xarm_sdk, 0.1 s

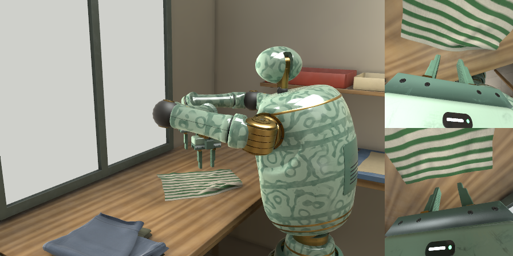R 618 -169 134, 0 0 -100, 69 72 0, 41. L 433 11 131, -1 0 -100, -63 -77 1, 41. Base. Camera -359 1364 685, 52 -82 -25, -85 -53 -1
right.set_servo_cartesian([617.6, -168.8, 133.8, 179.8, -0.1, 136.2])
right.set_gripper_position(317)
left.set_servo_cartesian([433.4, 11.2, 131.2, 179.7, 0.5, -39.3])
left.set_gripper_position(315)
base.move(0.0, 0.0, 0.0)

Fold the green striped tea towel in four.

right.set_servo_cartesian([611.9, -170.3, 92.2, 179.8, 0.1, 135.5])
left.set_servo_cartesian([429.7, 12.0, 92.4, 179.5, 0.2, -38.0])
base.move(-0.1, 0.1, 0.0)
